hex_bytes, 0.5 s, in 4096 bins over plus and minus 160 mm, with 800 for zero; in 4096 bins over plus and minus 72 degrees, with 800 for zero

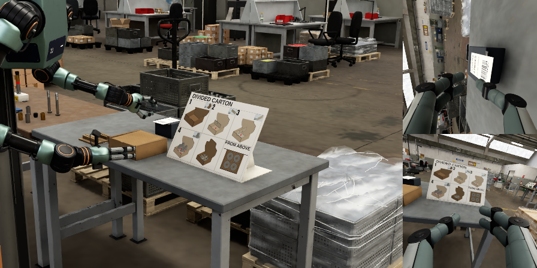R -243 560 1713, 77 11 63, 64 -25 -73, 31, tips 0 -25 146, 12 24 147, -12 23 147. L -224 580 2426, 64 41 65, -29 91 -30, 18, tips 0 18 146, 12 -17 146, -12 -17 147. Base. Camera 1548, 0 28 96, 100 -1 0

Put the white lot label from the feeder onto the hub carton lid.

800800800800800800C048008008008008008008008008008028FF88E800800800DB6800800800800800800800800800800800802
